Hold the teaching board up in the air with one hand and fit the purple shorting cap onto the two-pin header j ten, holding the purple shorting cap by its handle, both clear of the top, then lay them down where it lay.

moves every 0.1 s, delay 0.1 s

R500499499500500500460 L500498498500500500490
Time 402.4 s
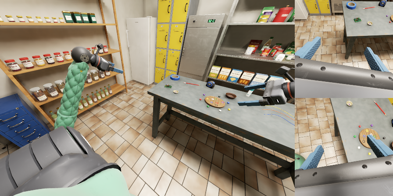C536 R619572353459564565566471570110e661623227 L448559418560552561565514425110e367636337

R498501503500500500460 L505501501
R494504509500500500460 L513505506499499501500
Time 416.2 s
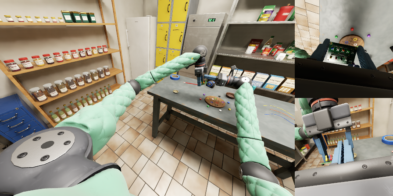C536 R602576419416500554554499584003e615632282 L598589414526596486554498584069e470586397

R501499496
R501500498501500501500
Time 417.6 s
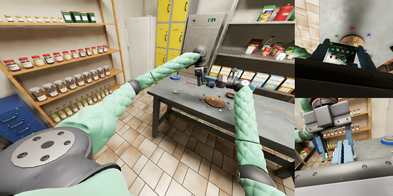C536 R603577418417496555556499583003e613636280 L598589414526596486554498584069e470586397

R502501498
R502500497
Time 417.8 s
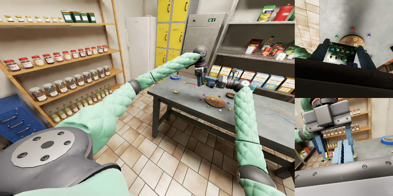C536 R604578418417496555555499583003e613636280 L598590414526596486554498584069e470586397

R502501497
R502501497
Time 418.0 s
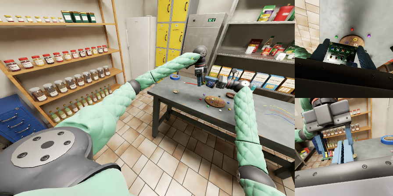C536 R604578418417496555555499583003e613636280 L598590414526596486554498584069e470586397

R502501497
R502500497
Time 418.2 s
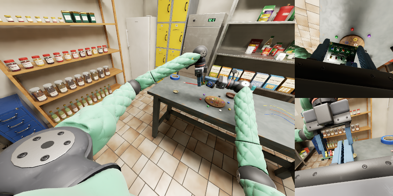C536 R604578418417496555556499583003e613636280 L598590414525596486554498584069e470586397

R502500498
hold
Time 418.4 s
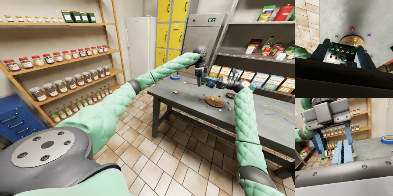C536 R604579417417496555556499583003e613637280 L598590414525596486554498584069e470586397

hold
hold
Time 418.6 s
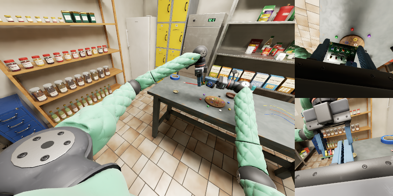C536 R604579417417496555555499583003e613637280 L598590414525596486554498584069e471586397

R501498498
R500497498
R499496499
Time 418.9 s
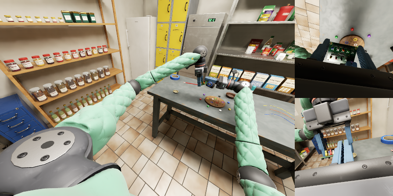C536 R604579417417496555555499583003e613637280 L598590414526596486554498584069e470586397

hold
hold
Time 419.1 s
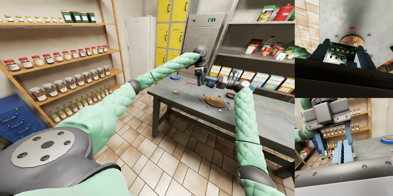C536 R604578418417496555556499583003e613636280 L598589415526596486554498584069e470586397

hold
R500498498500500500510
R500497498500500500506
hold
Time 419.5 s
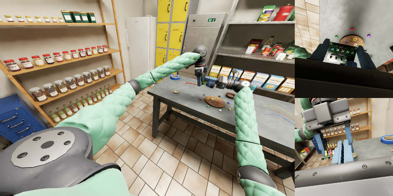C536 R604578418417496555556499583003e613636280 L598589414526596486554498584069e470586397

R500498499
R499496499
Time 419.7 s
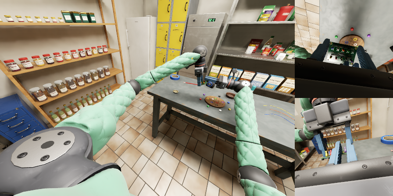C536 R604578418417496555556499583008e613636280 L598589415526596486554498584069e470586397

R499491499
R500485498
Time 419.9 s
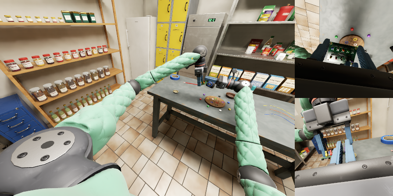C536 R604577418417496555555499583009e613636280 L598589415526596486554498584069e470586397

R502482495
R504482492 L495502505502502501500
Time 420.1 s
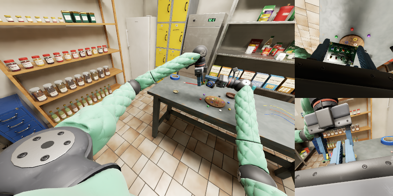C536 R604575418417496555555499583009e614635281 L598589414526596486554498584069e470586397

R505482490 L488508516504507502500
R505484489 L481513526506512502500
